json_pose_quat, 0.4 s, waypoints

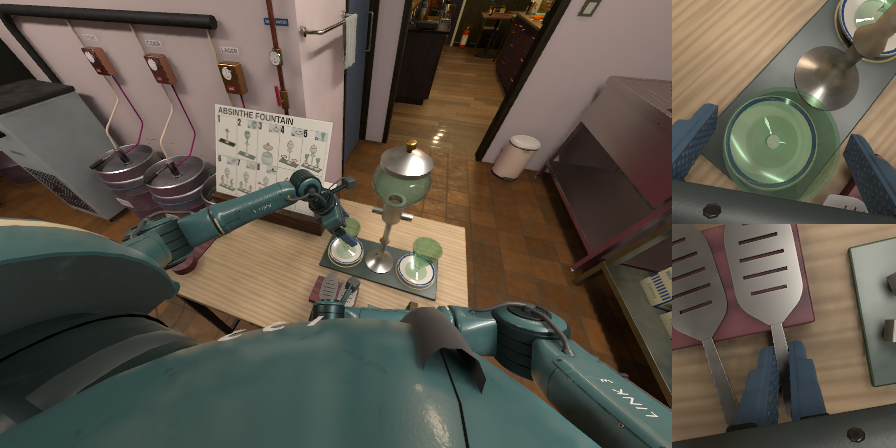R 297 89 26, 34 1 -94, 4 -100 0, 10. L 517 142 133, 27 -45 -85, -86 -51 0, 98. Base. Head 20 49. Camera 103 27 641, 62 23 -75, 35 -94 0
{"right": {"position": [0.297, 0.089, 0.026], "rotation": [0.003, -0.985, -0.018, -0.173], "gripper": 0.010}, "left": {"position": [0.517, 0.142, 0.133], "rotation": [0.136, 0.836, -0.476, 0.237], "gripper": 0.098}, "base": [0.000, 0.000, 0.000], "head": [0.356, 0.850]}

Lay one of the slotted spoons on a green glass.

{"right": {"position": [0.333, 0.037, 0.114], "rotation": [0.004, -0.984, -0.009, -0.176], "gripper": 0.008}, "left": {"position": [0.481, 0.167, 0.178], "rotation": [0.124, 0.882, -0.404, 0.208]}}
